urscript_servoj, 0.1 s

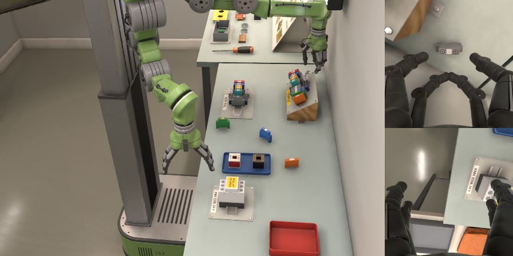R joints 62 -40 88 65 119 149 47, 241 -493 146, 0 0 -100, 98 19 0, 126, tips 18 -74 147, 18 74 147, -18 74 147, -18 -74 147. L joints 6 45 28 12 32 -102 -32, 670 255 77, 0 0 -100, -53 85 0, 63, tips 19 40 147, 18 -40 147, -18 -5 145, -18 5 146. Torso joints 792. Base. Camera 487 -1551 1142, -16 77 -62, 99 15 -7
servoj([1.0795, -0.7000, 1.5299, 1.1394, 2.0852, 2.5924, 0.8141]) # right
rq_move(0) # right
set_thumb([0.018, -0.074, 0.147]) # right
set_index([0.018, 0.074, 0.147]) # right
set_middle([-0.018, 0.074, 0.147]) # right
set_ring([-0.018, -0.074, 0.147]) # right
servoj([0.0978, 0.7821, 0.4893, 0.2082, 0.5555, -1.7830, -0.5596]) # left
rq_move(127) # left
set_thumb([0.019, 0.040, 0.147]) # left
set_index([0.018, -0.040, 0.147]) # left
set_middle([-0.018, -0.005, 0.145]) # left
set_ring([-0.018, 0.005, 0.146]) # left
set_torso([0.792])
set_base([0.000, 0.000, 0.0000])

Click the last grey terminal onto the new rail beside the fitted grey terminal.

servoj([0.0973, 0.7901, 0.4795, 0.2072, 0.5540, -1.7795, -0.5608]) # left
set_thumb([0.019, 0.040, 0.146]) # left
set_middle([-0.018, 0.033, 0.116]) # left
set_ring([-0.018, -0.033, 0.116]) # left
set_base([0.000, 0.000, 0.0002])
